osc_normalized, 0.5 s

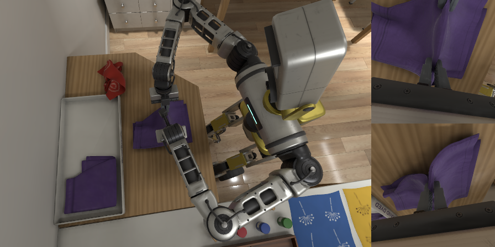R 361 -190 868, 5 29 -96, -99 15 -1, 6. L 377 -79 868, -4 -29 -96, -99 15 0, 8. Base. Camera 457 139 1688, -18 -28 -94, -94 34 8

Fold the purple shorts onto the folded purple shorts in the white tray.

[0.016, 0.007, 0.307, -0.009, -0.040, 0.004, 0.93, 0.014, 0.009, 0.305, -0.009, -0.052, -0.002, 0.86, 0.000, 0.000, 0.000]
